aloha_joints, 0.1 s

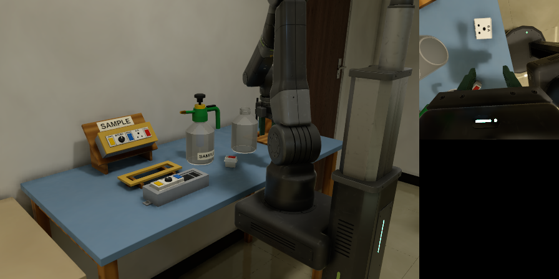R joints 29 20 113 -2 47 -103, 318 -226 133, -1 -3 -100, -97 25 0, 62. Torso joints 435. Base. Camera -470 839 548, 68 -66 -32, -69 -72 1
[0.510, 0.354, 1.965, -0.039, 0.815, -1.806, 0.56, 0.435, 0.000, 0.000, 0.000]

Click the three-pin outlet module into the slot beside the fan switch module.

[0.653, 0.442, 1.878, -0.016, 0.821, -1.940, 0.56, 0.435, 0.000, 0.000, 0.000]
